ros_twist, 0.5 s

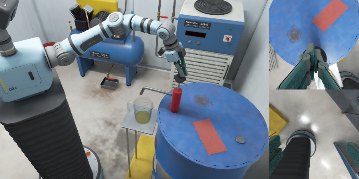R 553 -212 1126, 0 0 -100, 0 -100 0, 120. L 356 686 1282, 30 30 -91, 50 -86 -12, 0. Camera 952 134 1943, -64 32 -70, 46 89 -1

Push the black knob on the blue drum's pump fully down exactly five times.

right_twist: {linear: {x: 0.000, y: 0.000, z: 0.000}, angular: {x: 0.00, y: 0.00, z: 0.00}}
right_gripper: {position: 0.120}
left_twist: {linear: {x: 0.001, y: 0.000, z: -0.052}, angular: {x: 0.00, y: 0.00, z: 0.00}}
left_gripper: {position: 0.000}
